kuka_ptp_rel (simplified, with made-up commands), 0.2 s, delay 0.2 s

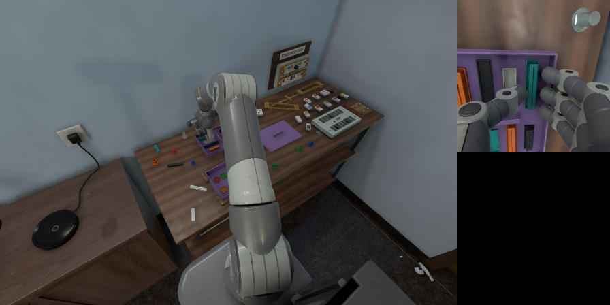R joints 27 59 13 71 -24 47 -22, 753 -230 44, 19 -1 -98, 98 -5 19, 17, tips 0 -21 176, 30 19 178, 0 19 178, -30 19 178. Torso joints 818. Base. Camera 4 114 843, 54 -36 -76, -55 -83 0

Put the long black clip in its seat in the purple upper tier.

PTP_REL {A1 -1.91, A2 -2.87, A3 -1.09, A4 1.85, A5 0.12, A6 2.03, A7 3.03}
GRIP(19.3)
SET_thumb({thumb_x 0.0, thumb_y -2.2, thumb_z 0.3})
SET_index({index_x 0.0, index_y 1.8, index_z 0.0})
SET_middle({middle_x 0.0, middle_y 1.8, middle_z 0.1})
SET_ring({ring_x 0.0, ring_y 1.9, ring_z 0.1})
